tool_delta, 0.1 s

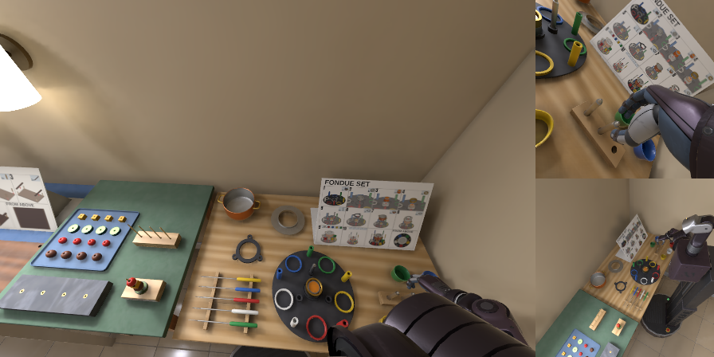R 477 717 161, 0 100 0, -21 0 98, 28, tips 13 19 104, 20 60 105, 5 59 105, -9 34 56, -18 32 50. Base. Head -17 47. Camera 824, 0 73 68, 100 0 0

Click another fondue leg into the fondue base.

R500501530500500500500t500500500i501501500r500500500l500500500 B500500500
